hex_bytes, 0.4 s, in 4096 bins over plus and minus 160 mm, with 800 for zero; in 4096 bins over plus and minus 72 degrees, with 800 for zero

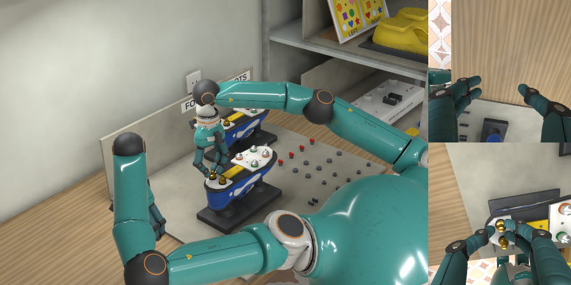R -53 896 1391, 1 100 1, 77 -1 64, 14, tips 0 -16 146, 12 15 147, -12 15 147. L -219 899 1138, 1 100 1, -82 0 58, 62, tips 0 40 145, 12 -39 146, -12 -39 147. Base. Camera 1076, -3 50 86, 100 5 0

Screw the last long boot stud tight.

7E780A7FE8007FC31EE1A800800800800800800800800800800800800800800800807800800800800800800800800800800800800
